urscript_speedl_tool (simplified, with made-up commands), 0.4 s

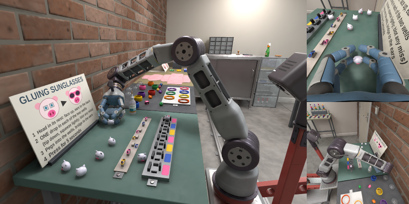R -170 303 672, 2 52 -85, -100 0 -2, 6, tips 18 -13 145, 18 10 144, -18 19 146, -18 -19 146. Camera 332, 0 32 95, 100 -1 0

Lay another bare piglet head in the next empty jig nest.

speedl(in_tool([0.028, -0.012, -0.014, 0.01, -0.06, 0.10]), a=5)
rq_move(241)
set_thumb([0.000, 0.000, -0.002])
set_index([0.000, 0.002, 0.002])
set_middle([0.000, 0.000, 0.000])
set_ring([0.000, 0.000, 0.000])
